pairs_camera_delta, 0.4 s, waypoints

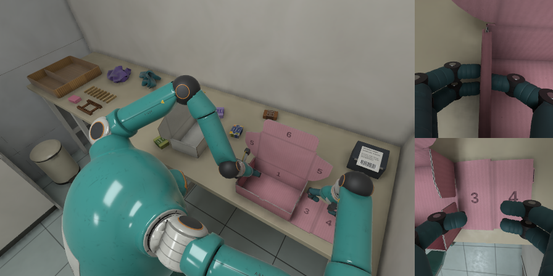R 397 229 784, 10 47 88, 81 48 -34, 36, tips 0 -28 130, 12 26 131, -12 26 131. L 184 133 991, 46 13 88, 80 37 -48, 4, tips 0 12 128, 12 -10 129, -12 -10 129. Base. Camera 855, -10 -70 -71

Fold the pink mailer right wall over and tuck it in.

R: position x=+52 y=+54 z=+13 rotation rx=-9.2 ry=-7.9 rz=+5.1 grip=+1 thumb thumb_x=+0 thumb_y=+0 thumb_z=+1 index index_x=+0 index_y=+1 index_z=+0 middle middle_x=+0 middle_y=+0 middle_z=+0 | L: position x=+0 y=+6 z=+5 rotation rx=-0.4 ry=-0.2 rz=+0.4 grip=-4 thumb thumb_x=+0 thumb_y=-11 thumb_z=-7 index index_x=+0 index_y=+10 index_z=-5 middle middle_x=+0 middle_y=+9 middle_z=-5 | base forward=+0 left=+0 turn_left=+0.0
